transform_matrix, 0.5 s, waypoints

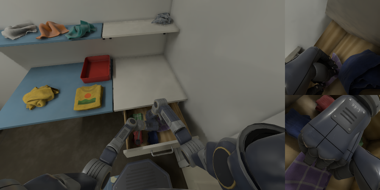R 453 -172 614, 8 -40 -91, 0 92 -40, 0, tips 17 37 124, 21 50 126, 8 50 125, -13 47 122, -28 49 109. L 382 -173 617, 16 -38 -91, 17 92 -36, 0, tips 15 -42 124, 22 -54 126, 4 -48 126, -13 -47 122, -28 -49 109. Base. Head -10 52. Camera 106 -22 1412, 61 -10 -79, -17 -98 -1
right matrix: -0.996 0.000 0.085 0.453 -0.034 0.916 -0.400 -0.172 -0.077 -0.401 -0.913 0.614; gripper: 0.000; thumb: 0.017 0.037 0.124; index: 0.021 0.050 0.126; middle: 0.008 0.050 0.125; ring: -0.013 0.047 0.122; little: -0.028 0.049 0.109
left matrix: -0.972 0.169 0.161 0.382 0.097 0.918 -0.384 -0.173 -0.213 -0.358 -0.909 0.617; gripper: 0.000; thumb: 0.015 -0.042 0.124; index: 0.022 -0.054 0.126; middle: 0.004 -0.048 0.126; ring: -0.013 -0.047 0.122; little: -0.028 -0.049 0.109
base: 0.000 0.000 0.000
head: -0.174 0.906

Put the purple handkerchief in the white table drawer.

right matrix: -0.996 -0.001 0.087 0.454 -0.036 0.916 -0.400 -0.172 -0.079 -0.402 -0.912 0.614; gripper: 0.029; thumb: 0.014 0.024 0.125; index: 0.021 0.070 0.125; middle: 0.003 0.070 0.125; ring: -0.012 0.068 0.121; little: -0.028 0.067 0.110
left matrix: -0.973 0.169 0.158 0.381 0.098 0.919 -0.382 -0.172 -0.210 -0.356 -0.911 0.616; gripper: 0.030; thumb: 0.015 -0.023 0.124; index: 0.020 -0.070 0.125; middle: 0.004 -0.069 0.125; ring: -0.013 -0.068 0.121; little: -0.027 -0.069 0.109
